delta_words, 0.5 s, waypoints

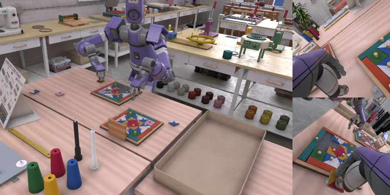R -283 708 1610, 0 100 0, 71 0 -71, 6, tips 15 36 124, 24 55 126, 6 57 125, -10 41 65. L -23 708 1386, 1 100 0, 61 -1 79, 23, tips 15 -28 124, 24 -66 126, 7 -66 125, -10 -40 66. Base. Camera 777, 3 46 89, 100 -7 0

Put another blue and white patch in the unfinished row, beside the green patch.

R right 105 near 48 ccw 1 close 2t500501500i500498500m500500500r500500500 L right 156 near 137 tipnear 1 ccw 34 open 1t500500500i500500500m500500500r500500500 B500500500
